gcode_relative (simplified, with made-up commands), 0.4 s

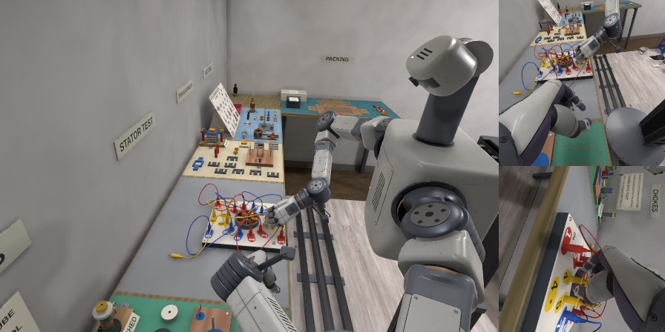R 423 -170 50, 71 -26 -65, 35 94 0, 6, tips 15 32 124, 16 63 125, 7 44 68, -9 40 60, -22 40 55. L 344 179 156, -45 -21 -87, -42 91 0, 8, tips 15 -31 125, 15 -63 125, 6 -43 74, -10 -40 66, -21 -39 59. Base. Camera 300 658 744, 21 -85 -48, -97 -25 3

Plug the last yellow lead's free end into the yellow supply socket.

T1 G91 G1 X12.0 Y14.0 Z52.4 A7.9 B0.2 C-7.7 S7.0
T1 M100 (middle) -1.0 -0.1 1.7
T1 M100 (ring) -0.2 -0.4 3.5
T1 M100 (little) -0.1 -0.1 1.7
T2 G91 G1 X0.0 Y0.0 Z0.0 A0.0 B0.0 C0.0 S7.5
